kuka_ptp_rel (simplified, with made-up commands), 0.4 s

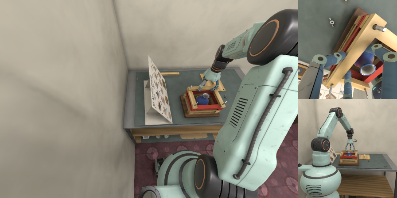R joints 22 34 94 1 50 157, 488 -205 164, -3 0 -100, -100 -1 3, 57, tips 0 -12 146, 42 26 147, -41 25 147. Torso joints 319. Base. Camera 38 206 737, 54 -3 -84, -5 -100 0

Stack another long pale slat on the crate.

PTP_REL {A1 -0.02, A2 0.09, A3 -0.18, A4 0.00, A5 0.09, A6 0.03}
GRIP(68.3)
SET_thumb({thumb_x 0.0, thumb_y -9.7, thumb_z 2.1})
SET_index({index_x 7.5, index_y 8.0, index_z 0.1})
SET_middle({middle_x -8.2, middle_y 8.1, middle_z 0.1})
